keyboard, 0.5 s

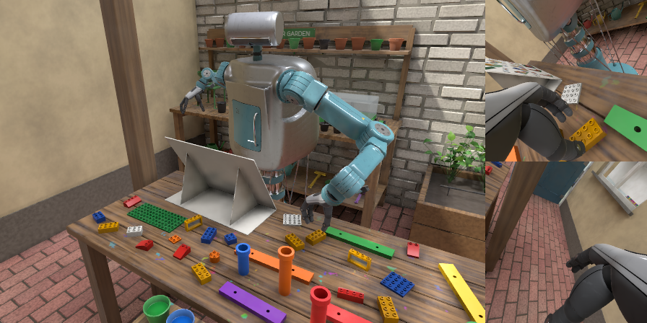R -294 440 1770, 0 100 0, -94 0 -34, 96, tips 15 -12 123, 21 106 124, 4 106 125. L 227 588 847, 1 100 0, 59 -1 -81, 44, tips 15 -18 125, 24 -76 125, 6 -76 125. Base. Camera 654, -1 40 92, 100 2 0

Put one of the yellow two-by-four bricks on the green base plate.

L> f27
